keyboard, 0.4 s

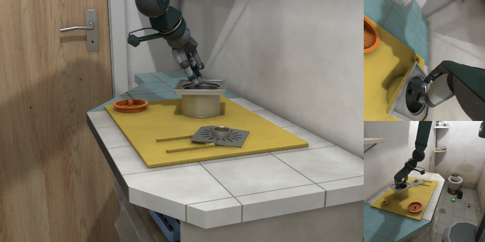R 35 243 1171, 38 92 -14, 30 2 95, 9, tips 15 30 124, 16 64 126, 7 44 69. Base. Camera 1186, 0 28 96, 100 1 0

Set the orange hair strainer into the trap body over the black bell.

> a77 r12 w21 i1 q7 l2 index -1 0 0 middle 0 0 1
